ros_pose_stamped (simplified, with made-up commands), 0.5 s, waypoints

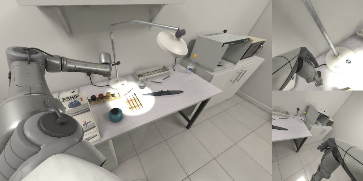R 602 -301 357, 0 0 -100, 100 0 0, 104, tips 9 -10 133, 25 112 135, 7 113 135, -11 113 131. L 575 638 149, 0 -1 -100, -44 -90 1, 5, tips 17 -35 122, 19 -66 124, 7 -47 80, -11 -43 71. Base. Head 34 41. Camera 124 49 634, 62 43 -66, 57 -82 0
right_pose: {position: {x: 0.6025, y: -0.3013, z: 0.3568}, orientation: {x: -0.707, y: -0.707, z: 0.001, w: 0.001}}
right_gripper: {position: 0.1037}
right_thumb: {thumb_x: 0.0088, thumb_y: -0.0100, thumb_z: 0.1331}
right_index: {index_x: 0.0249, index_y: 0.1122, index_z: 0.1349}
right_middle: {middle_x: 0.0065, middle_y: 0.1127, middle_z: 0.1353}
right_ring: {ring_x: -0.0114, ring_y: 0.1131, ring_z: 0.1313}
left_pose: {position: {x: 0.5750, y: 0.6384, z: 0.1494}, orientation: {x: 0.975, y: -0.224, z: 0.001, w: 0.004}}
left_gripper: {position: 0.0050}
left_thumb: {thumb_x: 0.0172, thumb_y: -0.0355, thumb_z: 0.1221}
left_index: {index_x: 0.0186, index_y: -0.0662, index_z: 0.1236}
left_middle: {middle_x: 0.0070, middle_y: -0.0472, middle_z: 0.0800}
left_ring: {ring_x: -0.0107, ring_y: -0.0432, ring_z: 0.0713}
base: {forward: 0.0000, left: 0.0000, turn_left: 0.000}
head: {pan: 0.602, tilt: 0.720}

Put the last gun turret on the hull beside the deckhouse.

right_pose: {position: {x: 0.6027, y: -0.3010, z: 0.3568}, orientation: {x: -0.707, y: -0.707, z: 0.001, w: 0.000}}
left_pose: {position: {x: 0.4693, y: 0.8107, z: 0.1233}, orientation: {x: 0.993, y: -0.122, z: 0.002, w: 0.001}}
left_gripper: {position: 0.0057}
left_thumb: {thumb_x: 0.0174, thumb_y: -0.0357, thumb_z: 0.1221}
left_index: {index_x: 0.0185, index_y: -0.0663, index_z: 0.1236}
left_middle: {middle_x: 0.0070, middle_y: -0.0472, middle_z: 0.0796}
left_ring: {ring_x: -0.0107, ring_y: -0.0432, ring_z: 0.0711}
